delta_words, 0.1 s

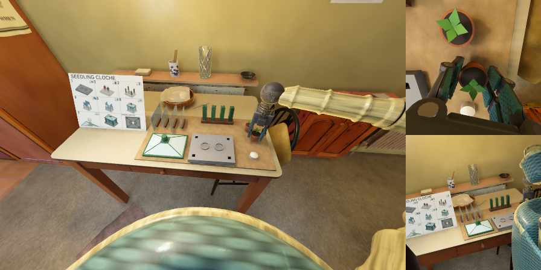R 275 502 494, 0 100 0, 91 0 -40, 45. Camera 1320, 0 72 70, 100 0 0

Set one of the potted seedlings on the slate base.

R left 13 up 18 near 4 cw 4 close 4
